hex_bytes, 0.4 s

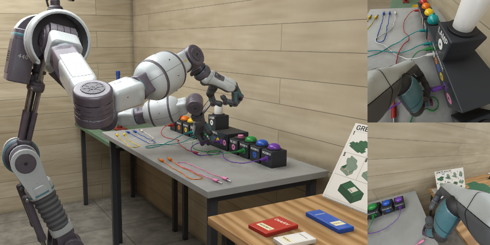R 159 250 1752, 11 88 46, 97 0 -23, 10, tips 24 37 133, 26 80 135, 9 54 92. L 142 523 2298, 57 81 -12, 45 -43 -78, 0, tips 24 -51 131, 28 -62 133, 9 -54 89. Base. Camera 553, 0 17 98, 100 1 0

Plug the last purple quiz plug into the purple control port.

800800800800800800EA88008008008008008008008008008C0803858800800800FFB8007F28058068087FF8017FE7B97FC7FF800
